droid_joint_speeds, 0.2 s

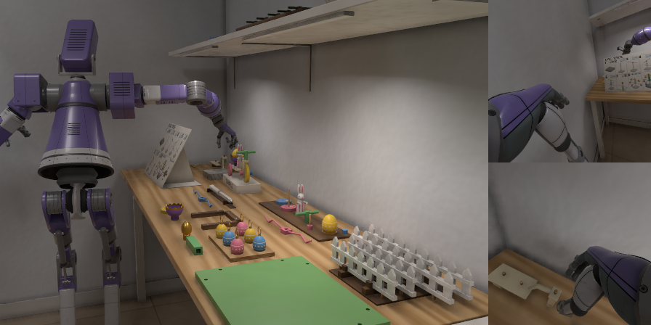R joints 91 101 -86 83 66 -47 84, 367 -693 141, 24 13 -96, 17 -98 -9, 50, tips 15 15 124, 23 79 125, 6 79 125, -10 40 66. L joints 13 40 45 116 107 -97 -26, 323 320 214, -4 -51 -86, -72 61 -33, 96, tips 15 12 123, 21 -106 124, 4 -106 125, -13 -107 122. Torso joints 431. Base. Camera -2064 -273 476, 96 -21 -17, -21 -98 0

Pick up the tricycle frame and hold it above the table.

[-0.16, -0.23, -0.20, -0.20, -0.13, 0.35, 0.29, 0.48, 0.000, 0.000, 0.000, 0.000, 0.000, 0.000, 0.000, 0.000, 0.000, 0.000, 0.000, 0.000, 0.00, 0.00, 0.00, 0.00, 0.00, 0.00, 0.00, 0.00, 0.000, 0.000, 0.000, 0.000, 0.000, 0.000, 0.000, 0.000, 0.000, 0.000, 0.000, 0.000, 0.000, 0.000, 0.000, 0.00]
